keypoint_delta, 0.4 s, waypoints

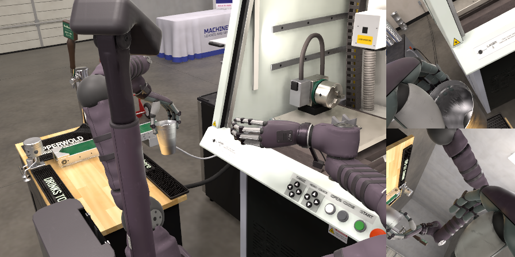R 150 440 966, -40 2 92, -91 5 -40, 110, tips 15 -21 139, 21 105 141, 4 104 141, -13 105 136, -28 106 121. L -136 569 1276, 9 97 -21, -83 -4 -56, 73, tips 15 0 140, 21 -88 140, 4 -89 140, -12 -84 136, -28 -85 121. Camera 820, -2 41 91, 100 6 0

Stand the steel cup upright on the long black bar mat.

R500500500504500502496500498t500500500i500501499m500500500r500500500l500502499 L489580485489509556465502540t502472498i499518498m500510499r500503500l500499500
